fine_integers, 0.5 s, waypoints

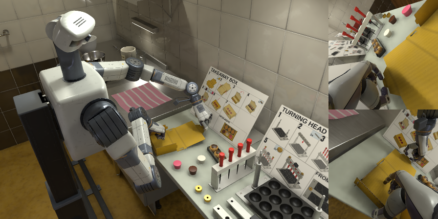R 385 92 19, -8 0 -100, 100 -1 -8, 51, tips 15 2 125, 15 91 125, 6 44 74, -9 40 66, -21 40 59. L 646 21 31, 23 -4 -97, 21 98 1, 10, tips 17 -29 107, 18 -64 108, 6 -45 63, -10 -42 56, -22 -41 51. Base. Camera -112 -909 953, 41 73 -55, 85 -52 -6
38484,9216,1899,-21888,-21680,832,5062,1531,164,12465,1498,9080,12539,634,4372,7433,-948,4029,6566,-2125,3956,5922,64641,2114,3125,3147,28843,-270,1023,1687,-2942,10673,1764,-6446,10755,625,-4485,6264,-998,-4228,5621,-2171,-4148,5123,0,0,0

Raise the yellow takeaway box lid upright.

38437,9122,1273,-21802,-21592,1149,5146,1615,208,12469,1601,9339,12539,635,4373,7443,-951,4056,6554,-2090,3957,5851,62123,2756,9790,2742,25812,-745,131,1799,-3522,10404,1860,-5943,10547,625,-4486,6302,-1046,-4181,5667,-2108,-4069,5184,0,-4,0
